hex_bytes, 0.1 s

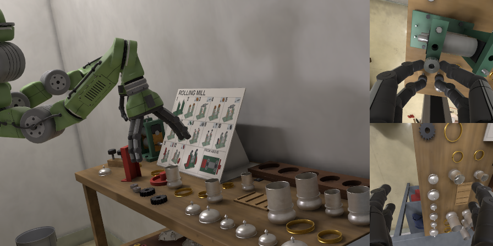R -108 246 1203, 20 98 -5, 85 -14 51, 126, tips 18 -74 147, 18 74 147, -18 74 147, -18 -74 147. L -263 254 1912, -8 99 -7, 65 0 -76, 21, tips 18 19 147, 18 -18 147, -18 -16 146, -18 14 147. Base. Camera 430, -3 16 99, 98 17 0

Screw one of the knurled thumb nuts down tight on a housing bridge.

8008008008008008000008008008008008008008008008008008008008048008028027FF80DD1380080080080080080080080E8008007EE800800800800
